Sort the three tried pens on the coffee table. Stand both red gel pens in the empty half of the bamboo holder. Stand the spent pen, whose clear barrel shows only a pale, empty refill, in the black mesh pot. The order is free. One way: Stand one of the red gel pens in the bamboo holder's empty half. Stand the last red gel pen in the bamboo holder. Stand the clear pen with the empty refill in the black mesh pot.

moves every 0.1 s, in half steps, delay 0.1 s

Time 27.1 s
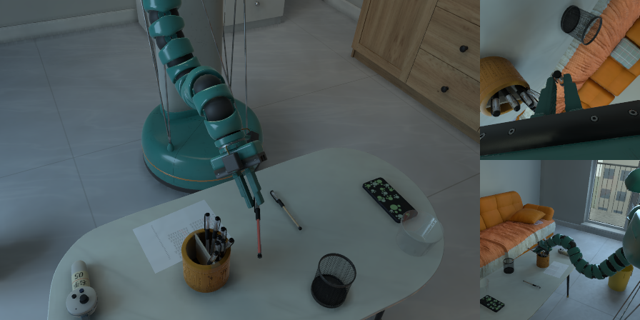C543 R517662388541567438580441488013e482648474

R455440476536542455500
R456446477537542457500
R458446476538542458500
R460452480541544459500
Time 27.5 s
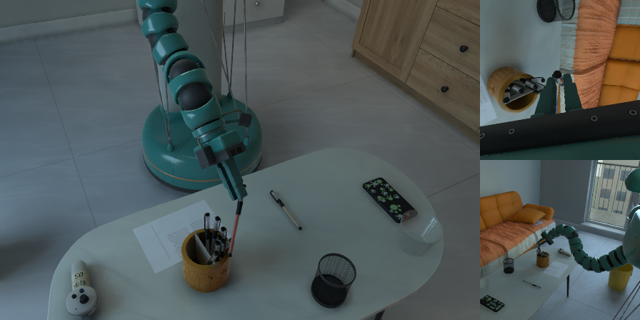C543 R508650382544568442547427450013e477636465

R457456484541544459500
R456454482539546460500
R456462485539546460500
R456466485536546459500
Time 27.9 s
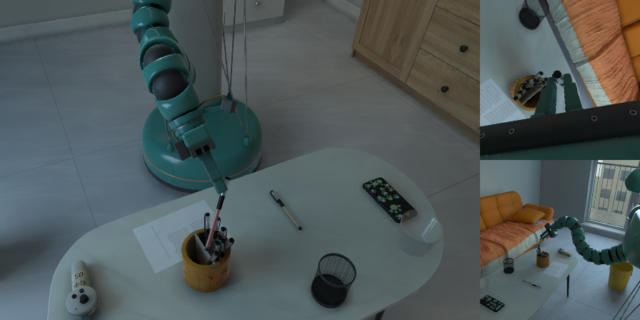C543 R499641377547571448506439421013e468624457

R455472487536546459500
R453486488536546459500
R453498491536546459500
R462518495536544462500
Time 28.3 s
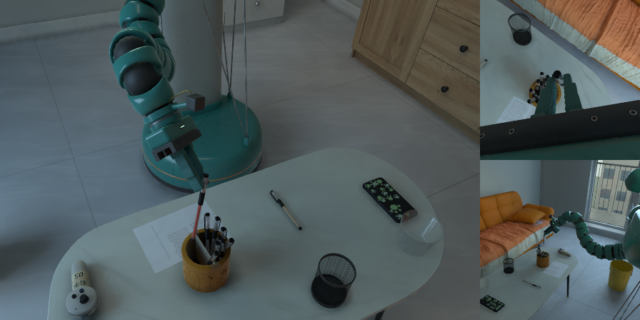C543 R489635374550571451463467413013e455618453

R471532499533540466500
R480546502527532475500
R487552506519522481500
R494546506510512489500
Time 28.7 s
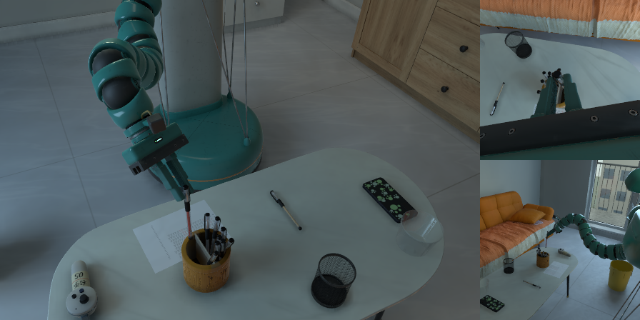C543 R482642373554570453435499424013e448621453

R499532505505506497500
R499514503
R501502502
hold
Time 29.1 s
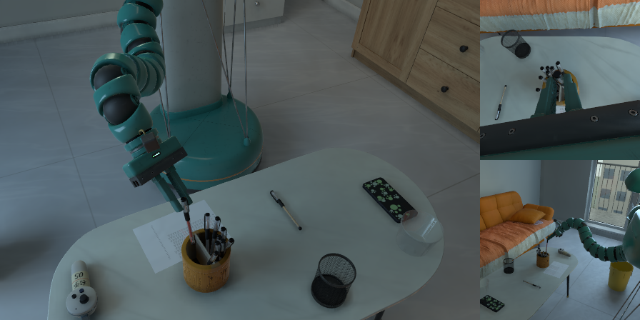C543 R481650374554570453430506429013e448627454

hold
R503514501497498499500
R504534500
R504556500
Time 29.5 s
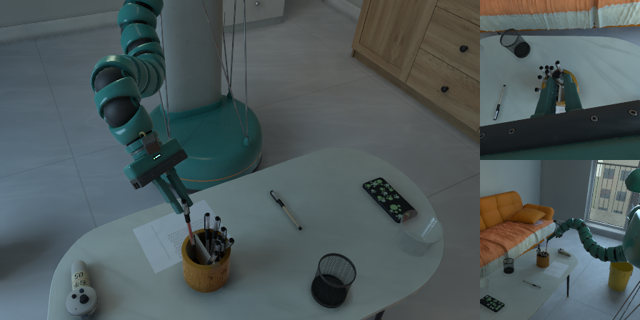C543 R482652373555570453431506428013e448627454

R505570501
R508574505
R507568503
R505554501
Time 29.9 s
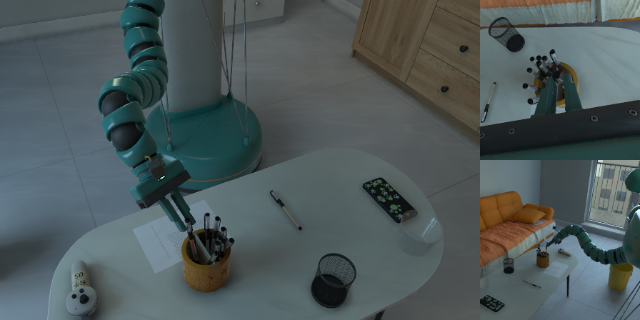C543 R483667373555570453431506428013e449636457

R504542502
R504528502
R501520502500500500512
R501512502500500500500
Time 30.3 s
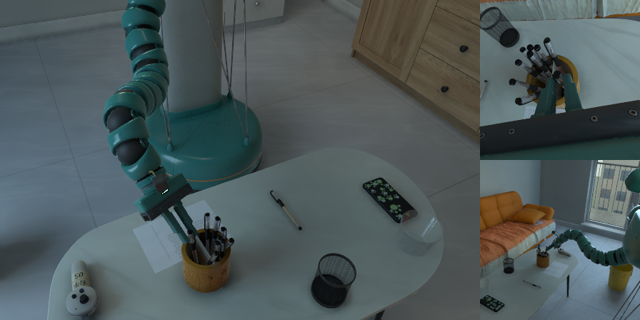C543 R484675373555569453431506428013e449641458

hold
hold
hold
hold
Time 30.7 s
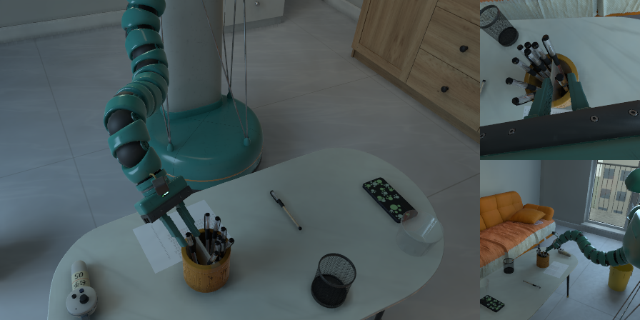C543 R484676373555569453431506428025e449642458

hold
hold
hold
hold
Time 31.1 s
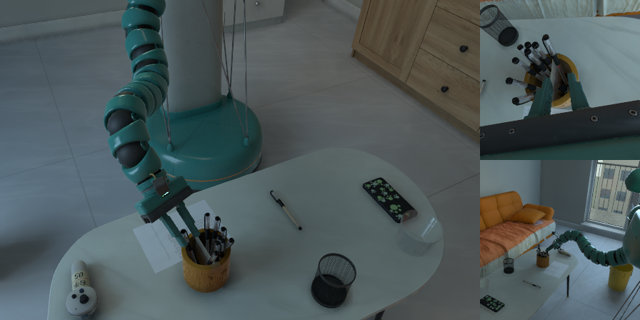C543 R484676373555569453431506428025e449642458

hold
hold
hold
R496478509
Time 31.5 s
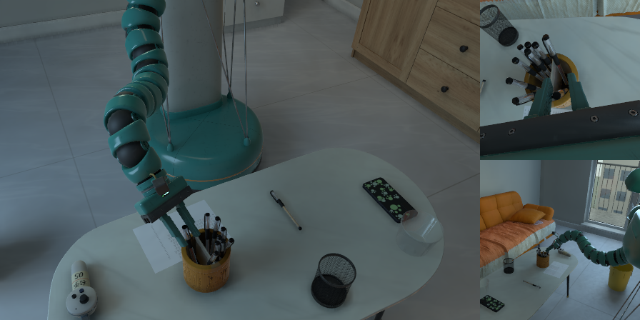C543 R484676373555569453431506428025e449642458

R495458519498498501500
R505440539492492507500
R516438558483484515500
R528456565473470525500
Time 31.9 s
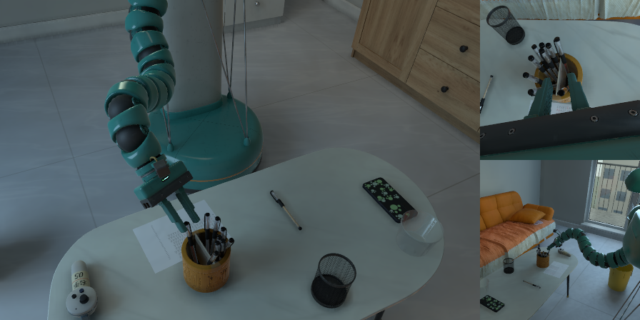C543 R484668379554569453434501425025e453641461

R536488563465458535500e586488558
R540508555460452543500
R542510554457450545503
R544518553460450545500
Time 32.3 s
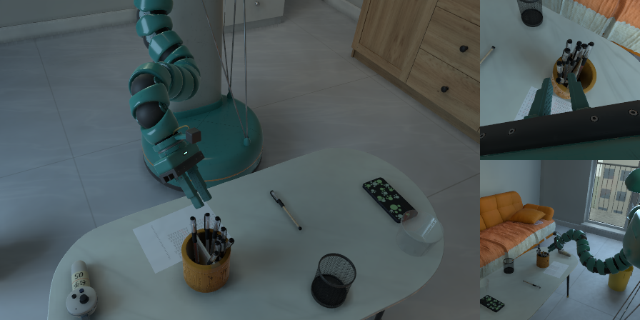C543 R491666392551570451462467414025e469641472

R543518549461450544505
R545522548462450546500
R546524549462450546500
R545522548464450545500
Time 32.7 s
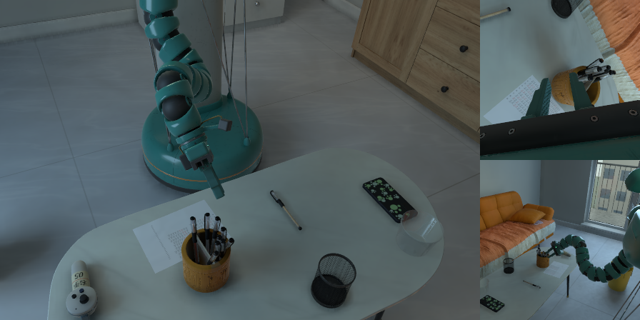C543 R500671402546572448508438422030e478649482

R547524547464450545500
R547528547467450546500
R546526545467452546504
R547524544467450546500
